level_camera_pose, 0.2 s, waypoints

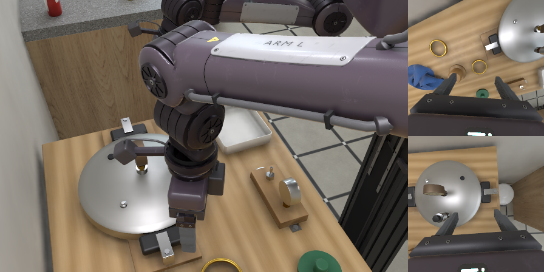R -113 594 762, -31 94 -13, -36 1 93, 84. L -17 525 358, 0 100 -1, 12 1 99, 90. Base. Camera 779, 0 70 71, 100 0 0
R472648441469594487464501593084 L496631339500600499512501599090 B500500500

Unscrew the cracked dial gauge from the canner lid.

R471645440452581467444501583084 L504635347500600499528500596056
